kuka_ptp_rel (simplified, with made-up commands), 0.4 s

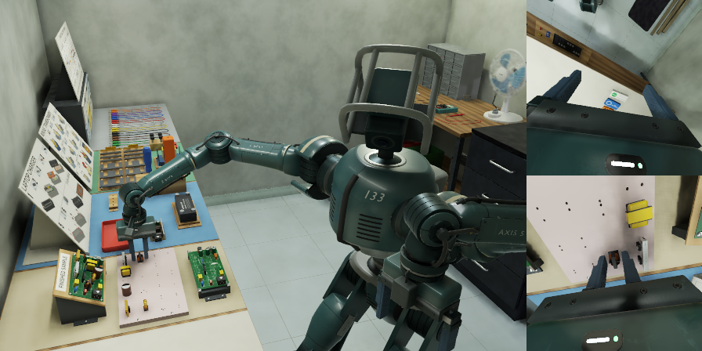R joints 95 60 -117 63 -77 71 -72, 506 -504 20, 0 0 -100, 96 -29 0, 27. L joints -4 121 25 108 125 -97 28, 350 366 317, 0 0 -100, 0 100 0, 110. Torso joints 353. Base. Camera 869 710 865, -51 -75 -43, -83 56 0

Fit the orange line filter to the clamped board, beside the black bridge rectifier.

R: PTP_REL {A1 -0.03, A2 -0.04, A3 0.02, A4 -0.09, A5 0.04, A6 0.05, A7 -0.06}
R: GRIP(9.0)
